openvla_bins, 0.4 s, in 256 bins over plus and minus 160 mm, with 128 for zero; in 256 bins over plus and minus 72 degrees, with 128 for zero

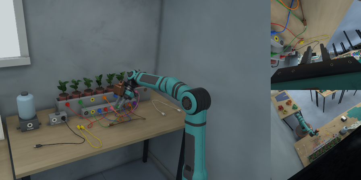R -116 106 1597, -52 85 -11, 68 33 -66, 29. Camera 910, 5 -91 -40

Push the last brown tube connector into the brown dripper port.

116 148 142 124 135 135 68
